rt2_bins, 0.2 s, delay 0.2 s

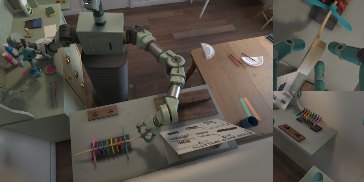R 266 -362 260, 74 67 -7, 65 -74 -18, 142, tips 0 -82 147, 71 41 147, -71 41 147. L 647 244 191, 16 -35 -92, -32 -90 29, 39, tips 0 26 146, 29 -16 147, -21 -10 146. Base. Camera 796 158 1017, -43 6 -90, 3 100 5

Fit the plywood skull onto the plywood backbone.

0 128 128 128 128 128 128 0 128 128 128 128 128 128 128 128 128 128 128 136 128 128 128 172 128 129 128 128 128 128 127 127 128 128 128 128
